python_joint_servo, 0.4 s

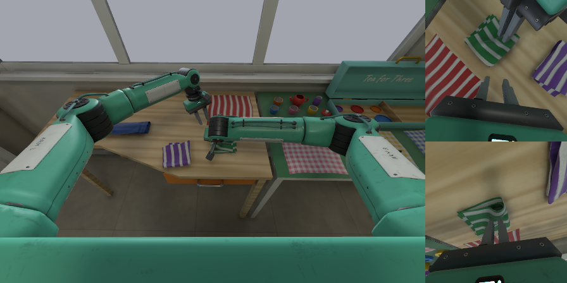R joints 70 22 -95 100 42 -79 -84, 604 -26 789, 45 -2 -89, 17 98 7, 9. L joints 75 15 -85 59 94 -80 -107, 702 40 825, -14 -26 -96, -53 83 -14, 29. Torso joints 611. Base. Head 0 52. Camera 132 0 1395, 61 0 -79, 0 -100 0
right.servo_j([1.221, 0.377, -1.655, 1.738, 0.734, -1.377, -1.472])
right.gripper.move(0.009)
left.servo_j([1.310, 0.261, -1.479, 1.023, 1.635, -1.388, -1.874])
left.gripper.move(0.029)
torso.move(0.611)
base.move(0.000, 0.000, 0.000)
head.move(-0.002, 0.907)

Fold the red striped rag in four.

right.servo_j([1.194, 0.361, -1.654, 1.687, 0.747, -1.347, -1.479])
right.gripper.move(0.010)
left.servo_j([1.346, 0.208, -1.517, 0.922, 1.655, -1.457, -1.706])
left.gripper.move(0.032)
torso.move(0.612)
